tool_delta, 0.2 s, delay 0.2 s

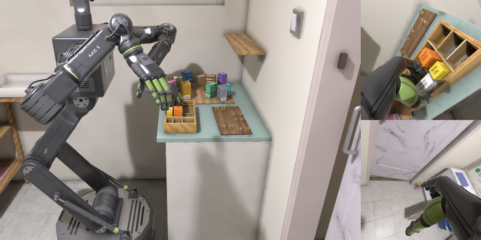R -79 365 859, -1 100 0, 80 0 -60, 96, tips 15 -12 123, 21 106 124, 4 106 125, -13 107 122, -28 104 102. L -47 633 1406, 0 95 31, -100 -2 5, 50, tips 15 -14 124, 23 -79 126, 6 -79 125, -10 -40 66, -21 -39 59. Base. Camera 708, 0 45 89, 100 0 0

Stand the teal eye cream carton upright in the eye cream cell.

R500500500500500500500t500500500 L436462480505507516499t500500500i500500500m500501500r500500500l501500499
